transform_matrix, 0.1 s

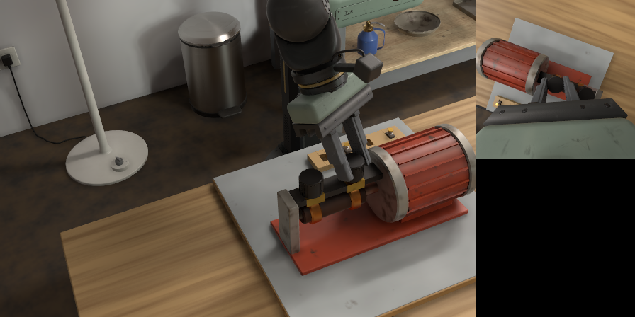R 721 -344 139, 37 17 -91, 42 -91 0, 31. Camera 1266 -674 706, -72 22 -65, 36 93 -8
matrix: 0.828 0.423 0.368 0.721 0.387 -0.906 0.172 -0.344 0.406 0.000 -0.914 0.139; gripper: 0.031

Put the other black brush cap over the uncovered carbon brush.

matrix: 0.864 0.326 0.384 0.722 0.298 -0.945 0.133 -0.345 0.406 0.000 -0.914 0.140; gripper: 0.025
